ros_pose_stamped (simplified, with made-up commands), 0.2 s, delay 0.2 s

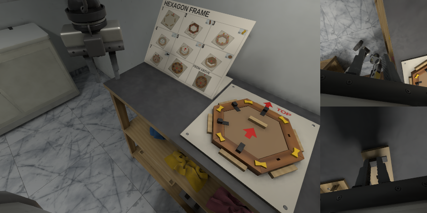R 173 -601 28, 0 0 -100, -87 50 0, 15. L 390 230 211, 0 0 -100, 50 -87 0, 38. Base. Camera 116 19 445, 65 16 -75, 25 -97 0
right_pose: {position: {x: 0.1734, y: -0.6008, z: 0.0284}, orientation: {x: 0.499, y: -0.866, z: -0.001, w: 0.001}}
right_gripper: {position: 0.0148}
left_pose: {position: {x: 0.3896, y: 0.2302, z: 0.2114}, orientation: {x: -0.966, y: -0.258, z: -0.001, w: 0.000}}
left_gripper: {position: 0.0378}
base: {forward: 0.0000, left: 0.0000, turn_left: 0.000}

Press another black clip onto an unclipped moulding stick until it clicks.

right_pose: {position: {x: 0.1745, y: -0.5985, z: 0.0566}, orientation: {x: 0.496, y: -0.868, z: -0.001, w: 0.001}}
right_gripper: {position: 0.0001}
